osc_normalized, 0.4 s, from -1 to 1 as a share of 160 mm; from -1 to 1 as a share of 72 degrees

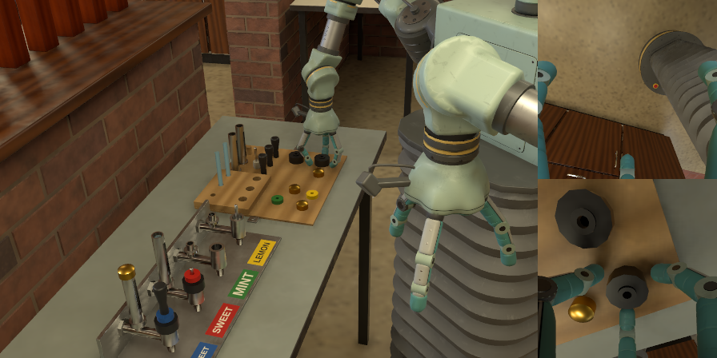R 38 -595 16, 0 0 -100, -97 26 0, 54, tips 0 -35 147, 31 17 147, -30 17 147. L 399 214 354, 0 0 -100, 0 -100 0, 142, tips 0 82 147, 71 -41 147, -71 -41 147. Base. Camera 862 665 849, -40 -76 -51, -87 50 -6

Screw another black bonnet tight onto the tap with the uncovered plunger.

[0.000, 0.000, 0.000, 0.000, 0.000, 0.000, 0.46, 0.000, 0.042, 0.000, -0.031, -0.022, 0.000, 0.039, -0.024, 0.000, 0.000, 0.000, 0.000, 0.000, 0.000, 0.000, -1.00, 0.000, 0.000, 0.000, 0.000, 0.000, 0.000, 0.000, 0.000, 0.000, 0.000, 0.000, 0.000]
